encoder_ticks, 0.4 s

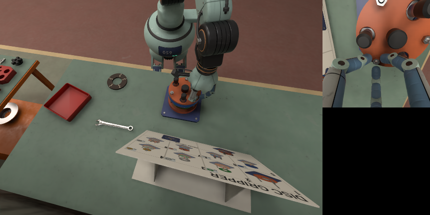R joints -9 22 94 -2 55 -131, 490 82 123, -1 0 -100, -78 62 1, 19, tips 0 -18 147, 15 8 147, -16 9 146. Torso joints 224. Base. Camera 806 -47 614, -48 -2 -88, 1 100 -2
1942,2300,3114,2028,2670,554,19,0,-18,147,15,8,147,-16,9,146,224,0,0,2048

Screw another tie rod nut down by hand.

1941,2303,3112,2025,2671,129,20,0,-18,147,15,9,146,-16,9,146,224,0,0,2048
